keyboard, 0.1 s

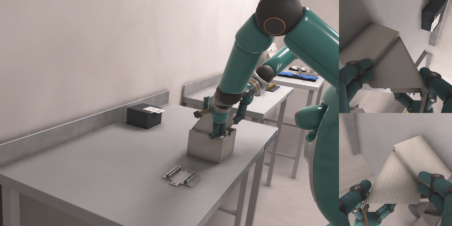R 238 349 1281, -67 61 -42, 65 76 7, 77, tips 0 -49 146, 12 46 147, -12 46 146. L 171 348 1153, -7 61 79, -36 -75 55, 77, tips 0 48 145, 12 -46 146, -12 -46 147. Base. Camera 1355, 3 28 96, 100 -9 0

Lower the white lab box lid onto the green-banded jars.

R> f1 thumb 0 3 0 L> x1
